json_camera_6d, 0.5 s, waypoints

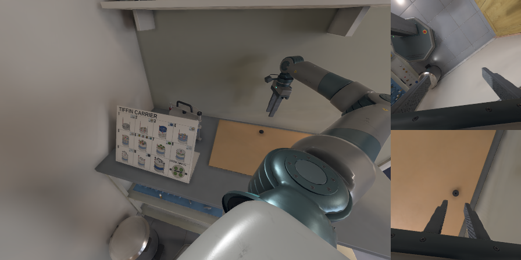R 439 -104 765, 0 75 66, 13 -66 74, 41. L -498 441 -101, 0 75 66, -71 46 -53, 128. Base. Head -45 41. Camera 1458, 0 -75 -66
{"right": {"position": [0.439, -0.104, 0.765], "rotation": [-0.991, -0.086, 0.102, 0.133, -0.656, 0.743], "gripper": 0.041}, "left": {"position": [-0.498, 0.441, -0.101], "rotation": [0.702, 0.470, -0.535, -0.712, 0.465, -0.527], "gripper": 0.128}, "base": [0.000, 0.000, 0.000], "head": [-0.778, 0.722]}

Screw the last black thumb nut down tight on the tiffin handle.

{"right": {"position": [0.439, 0.006, 0.861], "rotation": [-0.990, -0.091, 0.109, 0.142, -0.652, 0.745], "gripper": 0.041}, "left": {"position": [-0.498, 0.441, -0.101], "rotation": [0.702, 0.470, -0.535, -0.712, 0.464, -0.527], "gripper": 0.128}, "base": [0.000, 0.000, 0.000], "head": [-0.777, 0.722]}
